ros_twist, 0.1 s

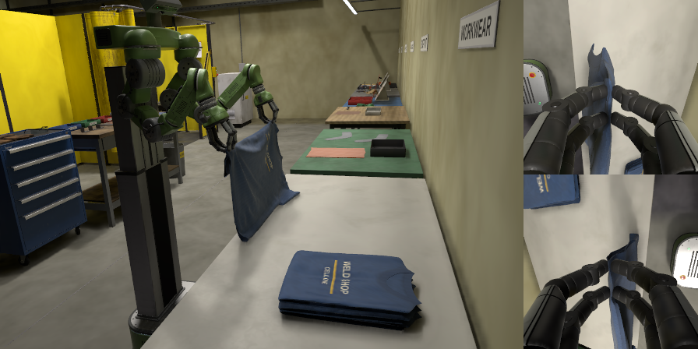R 437 -305 1159, 37 0 -93, -93 2 -37, 0, tips 18 -8 147, 18 7 146, -18 8 147, -18 -7 148. L 447 293 1159, 37 0 -93, 93 -2 37, 0, tips 18 6 146, 18 -10 146, -18 -10 146, -18 6 147. Base. Camera 932 -1580 1448, -27 92 -28, 96 27 -5

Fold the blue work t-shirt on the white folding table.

right_twist: {linear: {x: -0.019, y: -0.005, z: 0.009}, angular: {x: 0.03, y: -0.09, z: -0.01}}
right_gripper: {position: 0.000}
right_thumb: {thumb_x: 0.000, thumb_y: 0.000, thumb_z: 0.000}
right_index: {index_x: 0.000, index_y: 0.000, index_z: 0.000}
right_middle: {middle_x: 0.000, middle_y: 0.000, middle_z: 0.000}
right_ring: {ring_x: 0.000, ring_y: 0.000, ring_z: 0.000}
left_twist: {linear: {x: -0.005, y: 0.004, z: 0.002}, angular: {x: 0.04, y: -0.07, z: 0.00}}
left_gripper: {position: 0.000}
left_thumb: {thumb_x: 0.000, thumb_y: 0.000, thumb_z: 0.000}
left_index: {index_x: 0.000, index_y: 0.000, index_z: 0.000}
left_middle: {middle_x: 0.000, middle_y: 0.000, middle_z: 0.000}
left_ring: {ring_x: 0.000, ring_y: 0.000, ring_z: 0.000}
cmd_vel: {linear: {x: 0.000, y: 0.000}, angular: {z: 0.00}}
